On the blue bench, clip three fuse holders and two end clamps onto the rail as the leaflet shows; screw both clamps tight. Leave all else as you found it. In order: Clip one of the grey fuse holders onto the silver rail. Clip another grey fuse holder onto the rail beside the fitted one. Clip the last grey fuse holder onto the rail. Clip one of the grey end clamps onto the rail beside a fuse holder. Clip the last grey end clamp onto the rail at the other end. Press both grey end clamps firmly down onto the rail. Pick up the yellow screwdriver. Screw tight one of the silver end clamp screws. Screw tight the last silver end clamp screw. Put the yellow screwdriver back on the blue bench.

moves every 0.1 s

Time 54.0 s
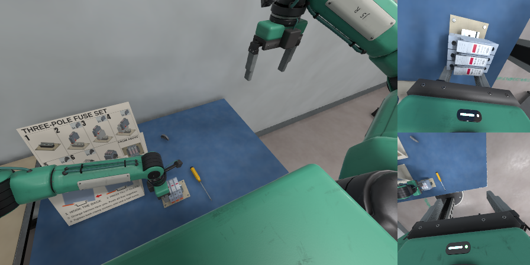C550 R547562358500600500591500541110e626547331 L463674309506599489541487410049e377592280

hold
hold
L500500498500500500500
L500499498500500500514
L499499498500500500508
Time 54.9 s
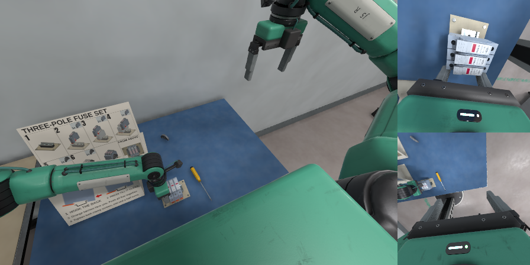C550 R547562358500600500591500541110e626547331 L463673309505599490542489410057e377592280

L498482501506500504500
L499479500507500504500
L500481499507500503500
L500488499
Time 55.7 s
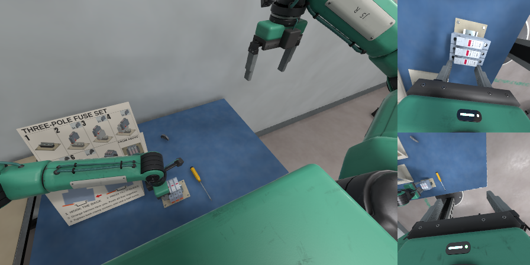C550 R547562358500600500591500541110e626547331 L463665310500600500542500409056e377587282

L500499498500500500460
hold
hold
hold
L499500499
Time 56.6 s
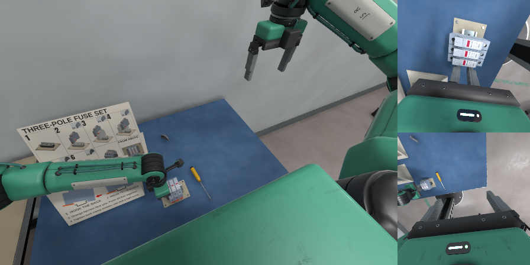C550 R547562358500600500591500541110e625547331 L463666309501600500542500409017e377588282

L500508497
L499508498
hold
L499507499
hold
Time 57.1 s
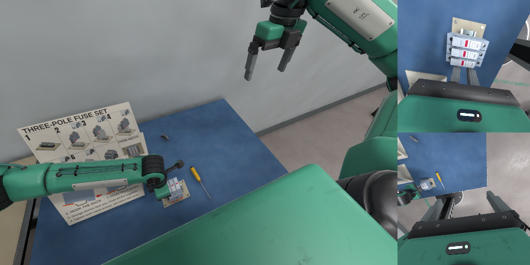C550 R547562358500600500591500541110e625548332 L464667309500600501542500409016e377589282

hold
L498503500
R498500500500500500460 L498499500
R493505501500502500500 L498492500
R486511502500504500500 L497484499
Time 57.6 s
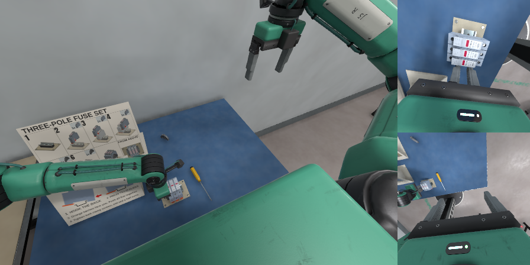C550 R547563358500600500591500541098e625548332 L463666309500600500542500409016e376588282

R475522506500506500500 L495474496
R465532510500508500500 L490467493
R458538513501510500500 L479466487e478475488
R456540514501511500500 L467470479
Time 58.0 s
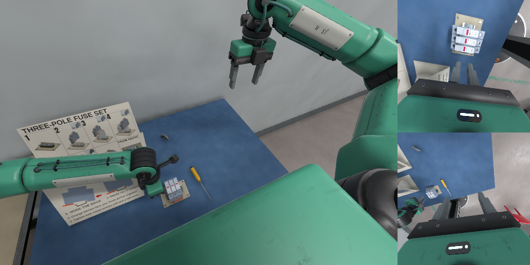C550 R533576363500600500596500529070e616550339 L458653306500600501542500409016e370580279

R456541513500511500500 L461473474
R456540513500511500500 L460475473
R456540514501511500500e463510522 L462477475
R457541514501511501500 L467480478
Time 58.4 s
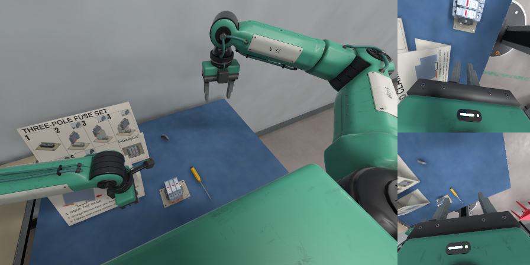C550 R517592369501600499599499515070e602555350 L444643296500600501542501409016e356571263

R457541514501512501500 L476486485
R457541514501511500500 L486491490499500500500
R457541515501511500500 L493496495
R457541515501511501500
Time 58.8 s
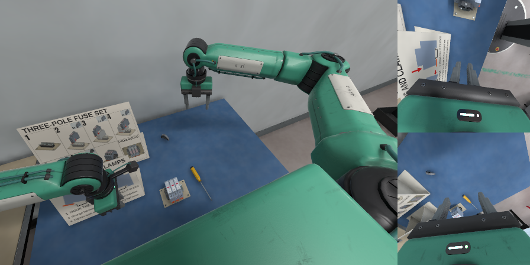C550 R496612376501600500600499496070e585562357 L434638291500600500542500409016e350568254

R457540515501511501500
R457541514500511501500 L501499499
R458540514500511501500
R458540515501512500500
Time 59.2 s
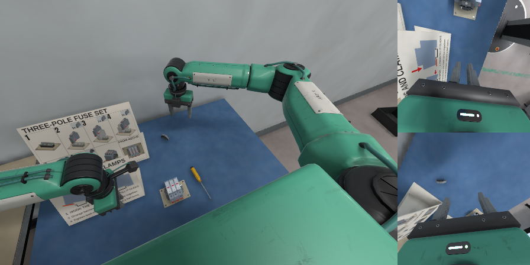C550 R477630383501600499598499480070e566571360 L434638291500600500542500409016e351568254

R457541515501512500500
R457541514501511501500
R459540513501511501500
R464539512501510501500
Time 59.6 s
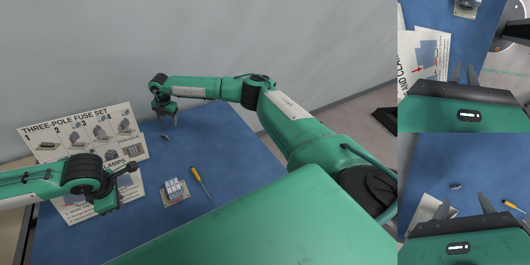C550 R461646389501600499594499465070e544580358 L435638291500600500542500409016e351568254

R476533509501506501500
R489524505502503500500
R498515502
R500508500
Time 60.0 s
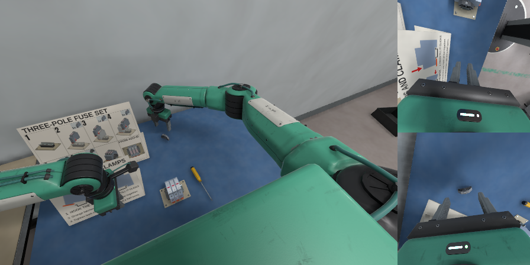C550 R452659392501600500590499457070e534585355 L435638291500600500542500409016e351568254

R501503500500500501500
hold
R501499499
hold
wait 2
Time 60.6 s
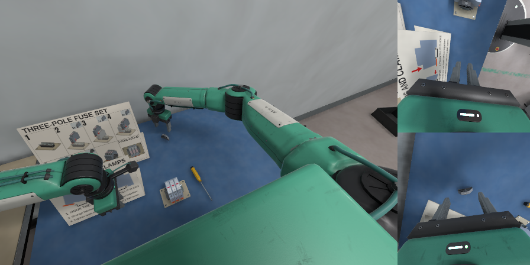C550 R451660392500600500591500457070e534586355 L435638291500600500542500409016e351568254

hold
R502498499 L502499500
L503499500
R502498499
hold
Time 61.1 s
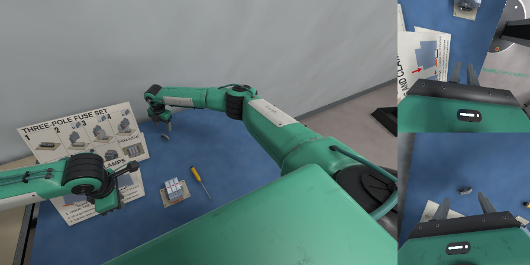C550 R452660392500600500590500457070e534586355 L435638291500600500542500409016e351568254

hold
hold
R501507498500498500500
R502516497500497500500
R502525497
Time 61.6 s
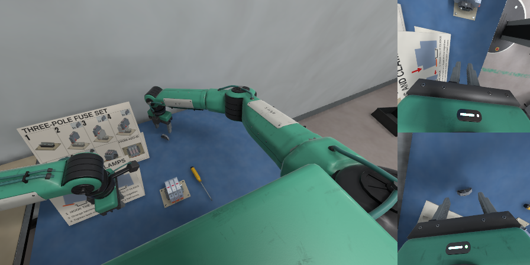C550 R452662392500600500591500459070e534587355 L435638291500600500542500409016e351568254

R502529498500499500500
R502529498
R501526498
R501518499
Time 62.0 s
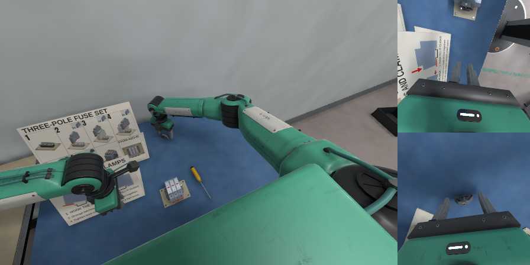C550 R452676391500600499592499460070e531593351 L435638291500600500542500409016e351568254

R501510499
R501503499
R501500499
hold
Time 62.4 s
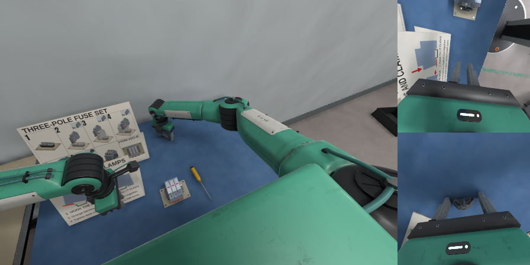C550 R452679391500600500592500460070e530595351 L435638291500600500542500409016e351568254

R500499499500500500460
R500499499500500500460
R501499499501500500460
R502499499501500500490
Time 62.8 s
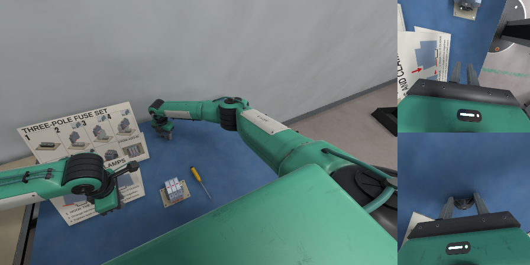C550 R452679391500600500592500460049e530595351 L435638291500600500542500409016e351568254

R502498499500500500490
R501499500500500500490
hold
hold
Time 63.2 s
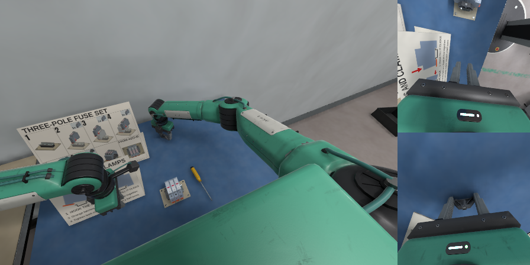C550 R452679392501600500592500460049e530595351 L435638291500600500542500409016e351568254

hold
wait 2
R501492499
R502484497
R505474489499503500500
